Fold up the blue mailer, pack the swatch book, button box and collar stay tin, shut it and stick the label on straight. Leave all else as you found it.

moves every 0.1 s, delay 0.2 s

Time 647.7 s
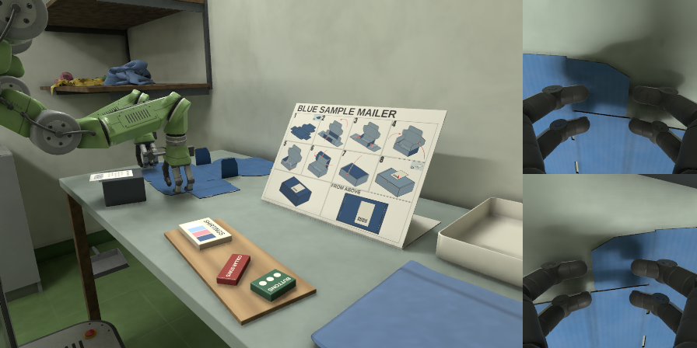C516 R432582506491599515447483583040t518472631i518528631m482528631r482473631e380528446 L386582576510599486446517583040t518528631i518472631m482472631r482528631e328541533

hold
hold
hold
L499499499
hold
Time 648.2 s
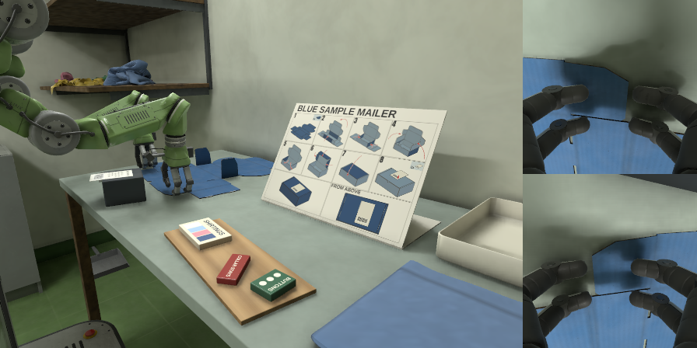C516 R432583505491599514447483583040t518472631i518528631m482528631r482473631e379528446 L386583576509599486446517583040t518528631i518472631m482472631r482528631e327541533

L499500499
R499500499
hold
R499500499
R499504500 L500504498500500499500
R498507501 L502507497
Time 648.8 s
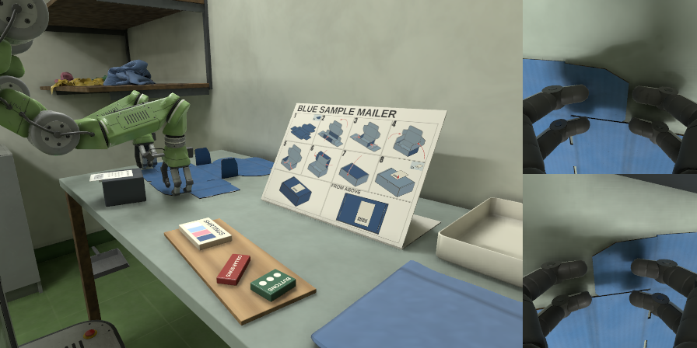C516 R431583505491599514447483583040t518472631i518528631m482528631r482473631e379528446 L386583576509599485446517583040t518528631i518472631m482472631r482528631e327541533

R497505503 L503505495
R496500505 L503500494
R496494504r500499500 L502494495
R497487504t500501500 L501487496
R496482505 L502482494
